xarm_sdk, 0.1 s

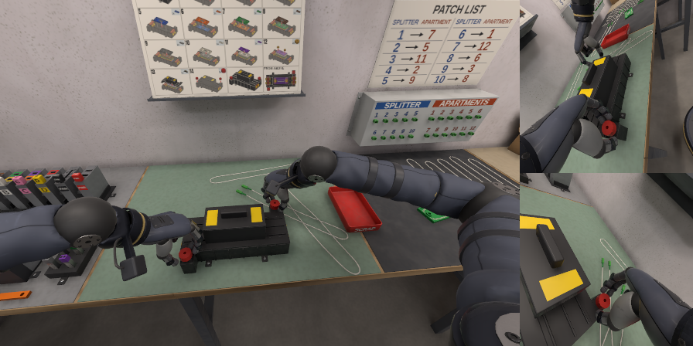R 507 -219 72, 0 0 -100, 97 26 0, 32, tips 15 24 125, 24 70 125, 7 71 126, -9 39 65, -21 39 59. L 436 42 72, 0 1 -100, -44 90 1, 32, tips 15 -24 125, 24 -70 125, 7 -71 125, -10 -40 66, -22 -40 59. Base. Head -20 39. Camera 130 -30 518, 73 -27 -62, -35 -94 0
right.set_servo_cartesian([507.2, -218.5, 72.3, 180.0, 0.0, 104.9])
right.set_gripper_position(280)
right.move_thumb(15.1, 23.8, 124.7)
right.move_index(24.3, 70.0, 125.3)
right.move_middle(6.6, 70.9, 125.7)
right.move_ring(-9.4, 39.4, 64.9)
right.move_little(-21.5, 39.4, 59.0)
left.set_servo_cartesian([435.7, 41.7, 72.0, 179.3, 0.2, -154.2])
left.set_gripper_position(284)
left.move_thumb(15.1, -23.5, 124.7)
left.move_index(23.8, -70.5, 125.1)
left.move_middle(6.7, -70.6, 125.5)
left.move_ring(-9.5, -39.9, 65.9)
left.move_little(-21.7, -39.5, 59.0)
base.move(0.0, 0.0, 0.0)
head.move(-20.4, 38.7)

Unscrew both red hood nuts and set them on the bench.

right.set_servo_cartesian([508.3, -218.5, 71.9, 180.0, 0.0, 87.5])
right.set_gripper_position(279)
right.move_thumb(14.9, 23.9, 124.8)
right.move_index(24.3, 69.6, 125.3)
right.move_middle(6.5, 70.5, 125.7)
right.move_ring(-10.4, 40.3, 65.7)
right.move_little(-21.3, 39.5, 58.8)
left.set_servo_cartesian([437.4, 41.4, 71.4, 179.8, 0.1, -171.7])
left.set_gripper_position(281)
left.move_thumb(15.0, -23.6, 124.7)
left.move_index(23.8, -70.2, 125.9)
left.move_middle(6.7, -70.3, 125.4)
left.move_ring(-9.5, -39.9, 65.6)
left.move_little(-21.5, -39.1, 58.5)
base.move(0.1, 0.0, 0.0)
